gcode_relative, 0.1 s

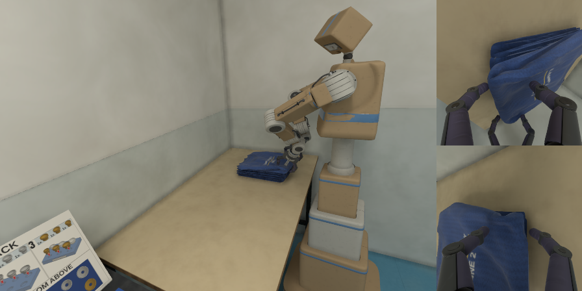R 320 -238 91, 43 -40 -81, -89 -5 -45, 72, tips 0 -45 146, 0 44 147. L 310 -48 91, 44 -40 -81, 89 6 45, 73, tips 0 45 146, 0 -44 146. Base. Camera -60 1231 692, 53 -79 -31, -85 -53 -9

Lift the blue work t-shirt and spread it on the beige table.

T1 G91 G1 X0.2 Y0.3 Z0.8 A0.0 B0.0 C0.0 S73.1
T2 G91 G1 X-0.3 Y-0.2 Z0.7 A0.0 B0.0 C0.0 S73.4
